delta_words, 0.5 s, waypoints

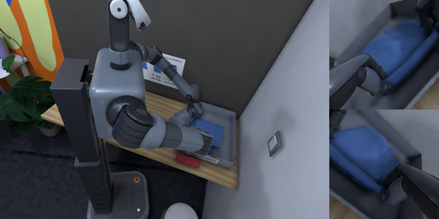R 277 918 705, -15 99 4, 96 16 -25, 1, tips 15 40 122, 24 57 126, 6 58 127, -13 48 121. L 348 911 904, -14 99 7, -85 -15 50, 0, tips 19 -35 124, 24 -53 126, 6 -51 126, -13 -48 121. Base. Camera 954, 9 69 72, 99 -14 0

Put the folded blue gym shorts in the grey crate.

R left 1 up 4 near 1 tipaway 0 open 38t502479501i502517499m500515498r498523500 L left 1 up 4 away 1 tipaway 0 open 37t498517500i502478499m500479498r498478500 B500500500
